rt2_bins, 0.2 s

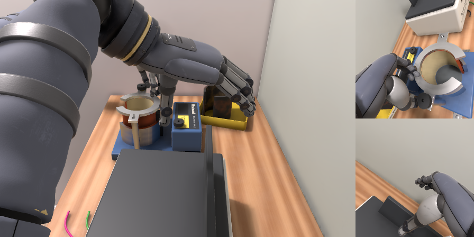R 570 -29 314, 21 13 -97, 97 5 22, 96, tips 15 -12 123, 21 106 124, 4 106 125, -13 107 122, -28 104 102. L 471 366 154, 1 0 -100, -61 79 0, 40, tips -1 -14 123, 23 -68 125, 6 -68 125, -10 -41 57, -22 -41 52. Base. Camera 514 -369 517, 5 84 -54, 100 -6 0

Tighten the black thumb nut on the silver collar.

0 128 128 128 128 128 128 0 128 128 128 128 128 128 128 128 128 128 128 128 128 128 128 116 140 128 129 129 157 198 129 124 127 128 128 128 128 128 128 128 128 128 128 128 128 128 128 128
